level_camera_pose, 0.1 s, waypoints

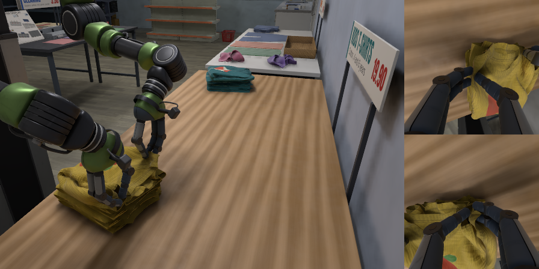R -182 416 524, 14 99 3, -56 10 -82, 4, tips 0 -11 144, 12 10 145, -12 10 145. L -136 390 675, -7 98 -20, -56 -20 -80, 0, tips 0 13 146, 12 -5 148, -12 -5 147. Base. Camera 504, 0 45 89, 100 0 0
R455604381514599503444510418004t500500500i500500500m500500500 L466597419493598480444480420000t500500500i500500500m500500500 B500500500

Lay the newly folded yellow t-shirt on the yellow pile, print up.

R455604382516598508444516418026t500489501i500510501m500510501 L466598419493598480444480420000t500464477i500529482m500527484 B500499500
